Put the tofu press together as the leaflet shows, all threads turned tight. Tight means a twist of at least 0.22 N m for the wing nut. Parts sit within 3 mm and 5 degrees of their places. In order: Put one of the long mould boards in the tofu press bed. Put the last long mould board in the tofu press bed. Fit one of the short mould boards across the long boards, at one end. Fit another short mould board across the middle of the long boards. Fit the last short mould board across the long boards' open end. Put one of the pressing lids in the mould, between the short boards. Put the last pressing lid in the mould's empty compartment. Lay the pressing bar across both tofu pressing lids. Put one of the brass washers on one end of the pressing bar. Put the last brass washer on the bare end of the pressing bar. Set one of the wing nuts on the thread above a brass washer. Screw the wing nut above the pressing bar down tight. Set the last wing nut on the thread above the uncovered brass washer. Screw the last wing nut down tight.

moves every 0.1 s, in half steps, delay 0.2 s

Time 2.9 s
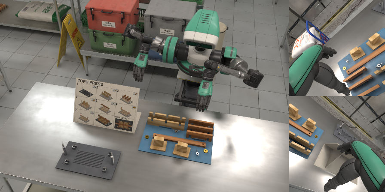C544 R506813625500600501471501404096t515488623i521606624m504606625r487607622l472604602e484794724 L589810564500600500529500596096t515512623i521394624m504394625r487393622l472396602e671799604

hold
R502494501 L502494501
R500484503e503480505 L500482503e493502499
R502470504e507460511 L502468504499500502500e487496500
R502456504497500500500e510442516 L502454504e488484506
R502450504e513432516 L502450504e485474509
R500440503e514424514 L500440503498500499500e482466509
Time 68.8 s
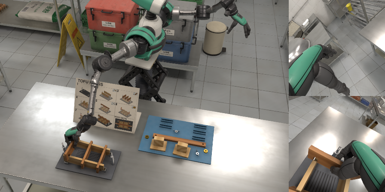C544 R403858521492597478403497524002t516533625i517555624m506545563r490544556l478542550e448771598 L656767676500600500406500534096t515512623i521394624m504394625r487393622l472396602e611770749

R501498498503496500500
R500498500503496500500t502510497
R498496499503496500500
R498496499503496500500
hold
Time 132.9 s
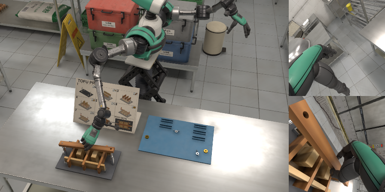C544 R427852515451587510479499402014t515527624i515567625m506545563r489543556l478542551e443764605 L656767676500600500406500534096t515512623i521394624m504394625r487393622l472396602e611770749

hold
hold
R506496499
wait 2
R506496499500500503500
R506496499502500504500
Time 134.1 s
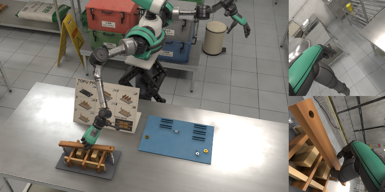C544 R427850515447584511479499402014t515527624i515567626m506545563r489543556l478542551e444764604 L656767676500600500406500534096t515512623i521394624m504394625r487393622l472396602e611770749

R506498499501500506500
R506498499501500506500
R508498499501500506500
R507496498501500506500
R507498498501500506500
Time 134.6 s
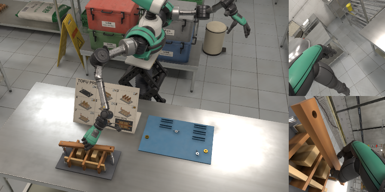C544 R427851515444582512479499402014t515527624i515567626m506545563r489543556l478542551e445764603 L656767676500600500406500534096t515512623i521394624m504394625r487393622l472396602e611770749

R507498498502500507500
hold
R506496499500500503500
R506496499
hold
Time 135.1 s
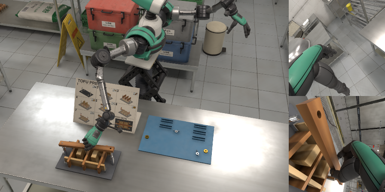C544 R427851514440579513479499402014t515527624i515567626m506545563r489543556l478542551e446764601 L656767676500600500406500534096t515512623i521394624m504394625r487393622l472396602e611770749

hold
R506498499500500503500
R507498498502500504500
R507498498502500504500
R507496498501500506500
R508498499501500506500
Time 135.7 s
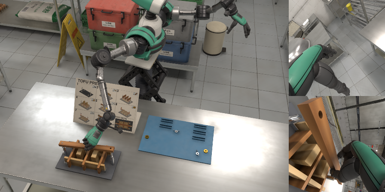C544 R427851514438577513478500402014t515527624i515567626m506545563r489543556l478542551e447764600 L656767676500600500406500534096t515512623i521394624m504394625r487393622l472396602e611770749

R508498499501500506500
R506498499502500504500
R506498499502500504500
R508498499501500506500
R508498499501500506500
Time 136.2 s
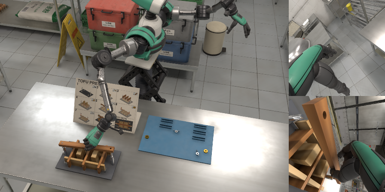C544 R427851514435575514478500402014t515527624i515567626m506545563r489543556l478542551e448764599 L656767676500600500406500534096t515512623i521394624m504394625r487393622l472396602e611770749

R508498499501500506500
R507498498502500504500
R507498498502500504500
R507498498501500506500
hold
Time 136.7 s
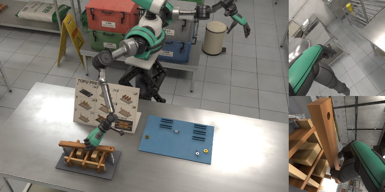C544 R427851514432572515478500402014t515527624i515567626m506545563r489543556l478542551e450765597 L656767676500600500406500534096t515512623i521394624m504394625r487393622l472396602e611770749

hold
hold
R504502501500500497500
R504506501501500493500
R504508501499500492500
R503506500499500492500
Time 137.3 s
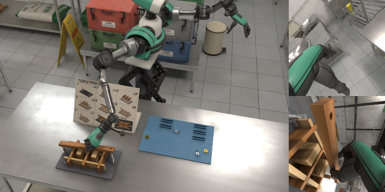C544 R427852514431571515478499402014t515527624i515567626m506545563r489543556l478542551e450765597 L656767676500600500406500534096t515512623i521394624m504394625r487393622l472396602e611770749

hold
hold
hold
R503500500
R503502497499502502500
hold
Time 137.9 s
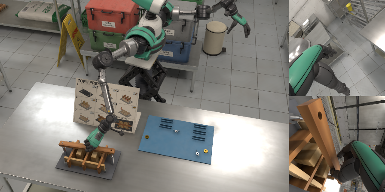C544 R428853514434574515478500402014t515527624i515567626m506545563r489543556l478542551e450765598 L656767676500600500406500534096t515512623i521394624m504394625r487393622l472396602e611770749

hold
hold
hold
R502504501t501512498
R502510501
R502520501503500503500
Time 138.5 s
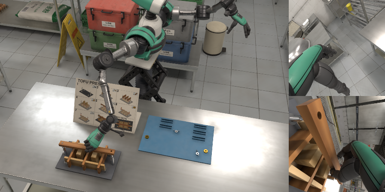C544 R428854514434574515478500403014t515527624i515567626m506545563r489543556l478542551e450766597 L656767676500600500406500534096t515512623i521394624m504394625r487393622l472396602e611770749

R502524501502500504500
R503530500502500507500
R502532501501500506500
R500526500502500504500
Rt502510497i501490498
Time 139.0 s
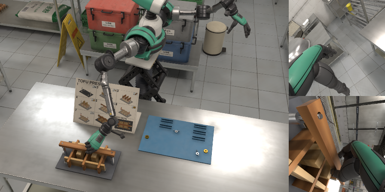C544 R428859514431571516478500402013t513528624i515566625m506545563r489543556l478542551e454768593 L657767677500600500406500534096t515512623i521394624m504394625r487393622l472396602e611770749

Rt501509498i501494499
hold
Rt500509497i501493498
Rt500510497
hold
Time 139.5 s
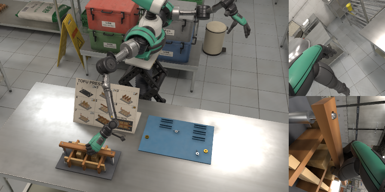C544 R428861514431570516478500402004t516533624i516560624m506545563r489543556l478542551e455769592 L656767677500600500406500534096t515512623i521394624m504394625r487393622l472396602e611770749

R499500502
R499500502
hold
hold
R500502500t500507498i500494499
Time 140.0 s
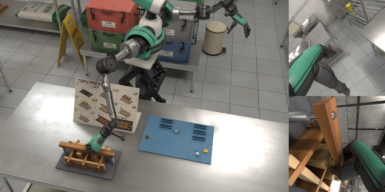C544 R428861514431570516478500403004t516533623i516559624m506545563r489543556l478542551e455769592 L656767676500600500406500534096t515512623i521394624m504394625r487393622l472396602e611770749

R500504497t500502500i500498500
R500506497t500499500i500501500
R500506500t500501500i500499500e500506500
R500506500t500501500i500500499e499506502
R500504500
Rt500498500i500503500
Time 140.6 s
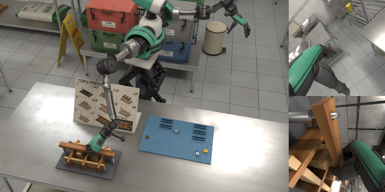C544 R428863514431570516478500403006t516531624i516561625m507545563r489543556l478542551e456770592 L656767676500600500406500534096t515512623i521394624m504394625r487393622l472396602e611770749

Rt500491500i500511501m500500502r500499502l500499501
Rt499489500i500513501m500499507r500498506l501498505
Rt498490499i499511500r500499505l501497505
Rt499495500i499504500m500500506r500499503l500499504
Ri499502500m500500505r500500502l500500503
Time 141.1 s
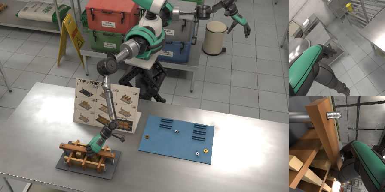C544 R428863514431570516478500403021t516522624i516572625m507544567r490541560l478540554e456770592 L656767676500600500406500534096t515512623i521394624m504394625r487393622l472396602e611770749

Rr500500502
Rr500500502
R500496500m500500501r500500502l501500501
R500494500r500500502
Rl501500501
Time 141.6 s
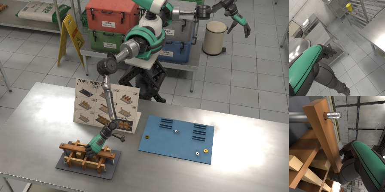C544 R428863514431570516478500403026t515518624i515576625m507544574r490541564l478540558e456770592 L656767676500600500406500534096t515512623i521394624m504394625r487393622l472396602e611770749

Rr500500501l500499501
Rr500499501
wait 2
Rt500497501i500504501
Rt500488502i500514502
Rt500478500i500521500
Rt500475498i500523497
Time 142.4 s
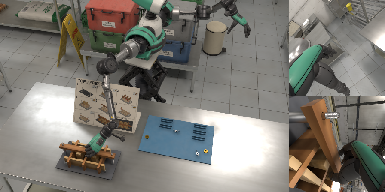C544 R428862514431570516478500403040t515510626i515586627m507544574r490540566l478539559e456770592 L656767676500600500406500534096t515512623i521394624m504394625r487393622l472396602e611770749

Rt500482497i501516497
hold
hold
hold
R499476502t500502501i500498501
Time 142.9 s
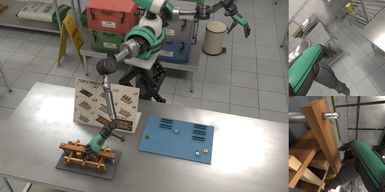C544 R428862514431570516478500403072t515488623i516606624m507544574r490540566l478539559e456770592 L656767676500600500406500534096t515512623i521394624m504394625r487393622l472396602e611770749

R503452503i499497501
R517434504500498497500t500506502i500497501
R542432506499496494500t500511503i500493502m500500497r500501498l501501498
R572444509498492490500t500501500i500499500m500499500r500500501l501500500
R595466510497490487500t500503500i500496501r501500500
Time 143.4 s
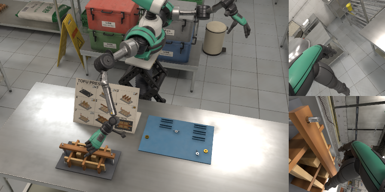C544 R432851515432572515479501402063t515495625i515601625m507544573r490540565l478539559e450765597 L656767676500600500406500534096t515512623i521394624m504394625r487393622l472396602e611770749

R609484511497488487500t500497499i500499500m500500502r500500501
R612496511499488486500t500501500i500496501e501506498
R611504512499488486500t500505501i500492501m500500498r500500499l500501499e506510492
R608508513500490484500t500503500i500497500m499500500r500500501l500500501e510514488
R609510511500488484500t500502499m500500501r500500501l500500501e517512483
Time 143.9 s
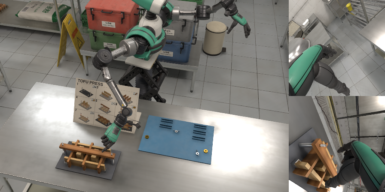C544 R459848517440579507489500401057t515497625i515595626m507543574r490540565l479539559e449764598 L656767676500600501406500534096t515512623i521394624m504394625r487393622l472396602e611770749

R609512511500488484500t500499500m500500501e522512479
R611514512499488486500t500505501i500495501m500500498r500500498l500500498e522516479
R608510513499490486500t500503500i500497500m500501500r500500499l500500499
R608510513501488486500t500501499i500499499m500500501
R608514513501488486500t500499499i500501499r500500501l500500501
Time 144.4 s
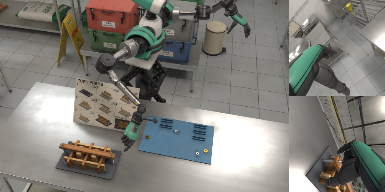C544 R487851520450587500499500400050t515502626i515591627m506544573r490540565l479539559e455767593 L656767676500600500406500534096t515512623i521394624m504394625r487393622l472396602e611770749

R609512511501488486500t500502499i500498497
R609512511501488486500t500504497i500496495
R609512511503488484500t500505495i500495494
R609512511503488484500t500504498i500498501
R609512511503488484500t500505501i500495501m500500498r500500499l501500499
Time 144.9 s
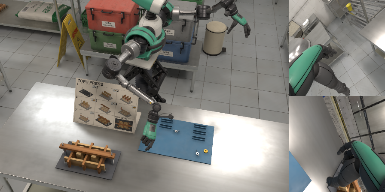C544 R515855522461592497510501400044t515506622i515586621m506543575r490540566l478539560e465771586 L656767676500600500406500534096t515512623i521394624m504394625r487393622l472396602e611770749

R608512510501488486500t500501498i500496492m500500499r500500501l501500500
R606514511501488486500t500501493i500498492r500500501
R606514511501488486500t500502491i500500492m500500501
R609512511503488484500t500503492i500498494
R609512511504488485500t500505493i500496494
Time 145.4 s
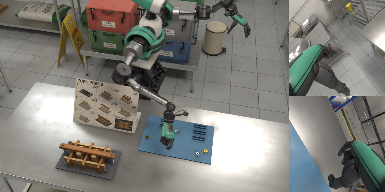C544 R544859525474596496520501402038t515510615i515582614m506543574r490540567l479539560e479775580 L656767676500600500406500534096t515512623i521394624m504394625r487393622l472396602e611770749

R608514513504488485500t500504495i500498498
R608516513504488485500t500503500i500497500m500500499r500500499l500500499e572512491
R608518510504490485500t500500499i500498499m500501500l499500500
R609518508504490485500t501504498i501496499m500500501l500500501
R604530512504488485500t501503497m500500501l500500501
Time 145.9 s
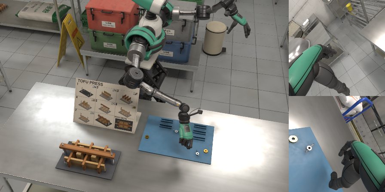C544 R572863527486599497530502405030t515515609i516577609m506544574r490540566l479539559e497779577 L656767676500600500406500534096t515512623i521394624m504394625r487393622l472396602e611770749

R601536512504488485500t501503498i501496499
R589548510504490488500t500504499
R573556508503492490500t500502499i500498499m500500499l500500499
R546556504t500501500i500499500
R520548501500498497500t500499500i500499500
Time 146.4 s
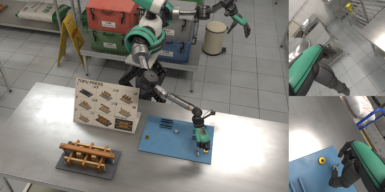C544 R597874530497600501539502408022t516521606i517572607m506544574r490540566l478539560e517787581 L656767676500600500406500534096t515512623i521394624m504394625r487393622l472396602e611770749

R503530500t500502500i500497500m500500499r500500499l501500499
Rt500501500i500500501m500500501r500500501l501500500
Rm500500501r500500501
Ri500502500
R500502500
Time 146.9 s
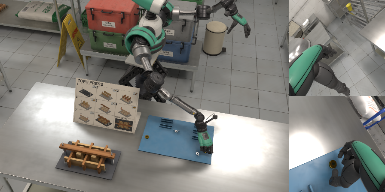C544 R600880530498600501540501408021t516522606i517571608m506544574r490540566l479539559e522791583 L656767676500600500406500534096t515512623i521394624m504394625r487393622l472396602e611770749

R500512497
R497524495498500499500
R497532495
R497530497
R500518500
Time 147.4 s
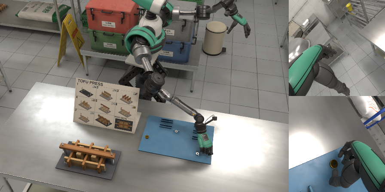C544 R599884529499600500540501408021t516522606i517572607m506544574r490540566l479539559e523793584 L656767676500600500406500534096t515512623i521394624m504394625r487393622l472396602e611770749

hold
hold
Rt501502500i500498501
Rt501505500i500496501
Ri500496501
Ri500496500
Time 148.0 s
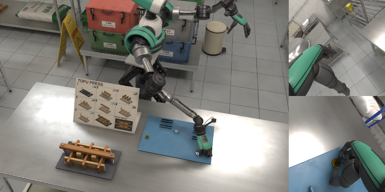C544 R599886529499600500540500408020t517523606i517571607m506544574r490540566l479539559e524795585 L656767677500600500406500534096t515512623i521394624m504394625r487393622l472396602e611770749

Rt500502500i500495500
hold
Rt500502500i500496500
Rt500503500i500496501
Rt500499500i500500501
